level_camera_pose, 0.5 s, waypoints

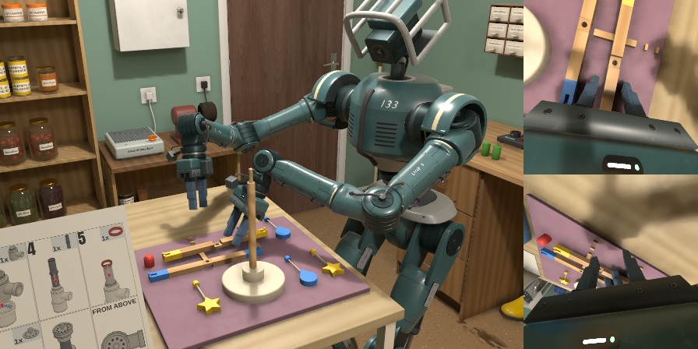R -176 549 1193, 6 94 -32, 38 28 88, 42. L -82 601 1109, -44 87 -23, -46 0 89, 42. Base. Camera 639, -1 36 93, 100 1 0
R456637548506594468538528588042 L479650527456587477454500589042 B500500500

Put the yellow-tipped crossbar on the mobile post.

L479650527456587477454500589000
